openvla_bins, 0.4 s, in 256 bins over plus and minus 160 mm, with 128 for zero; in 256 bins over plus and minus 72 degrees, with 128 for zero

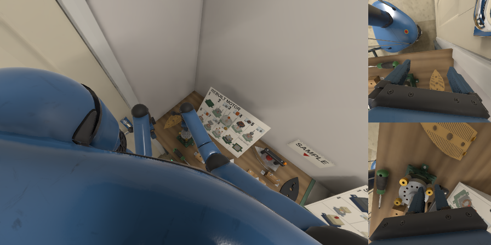R 15 30 883, 1 45 89, 17 -88 44, 27. L -208 49 813, 0 45 89, -47 -79 40, 94. Base. Camera 903, 0 -46 -89

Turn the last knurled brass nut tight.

129 115 99 128 125 124 73 128 128 128 128 128 128 254 128 128 128
